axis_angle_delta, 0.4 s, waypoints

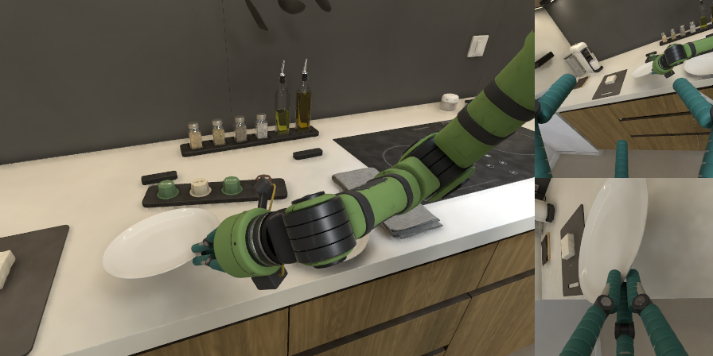R 482 -394 101, 51 -64 -58, -86 -31 -41, 8. L 421 110 378, 26 -96 -9, -96 -27 5, 102. Camera 494 -25 448, -27 -81 -51, -95 32 -2

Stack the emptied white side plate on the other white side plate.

right position: -14.3 -0.3 -1.4; rotation: -0.68 -0.57 0.46 8.1; gripper: 0.0
left position: 0.0 0.0 0.0
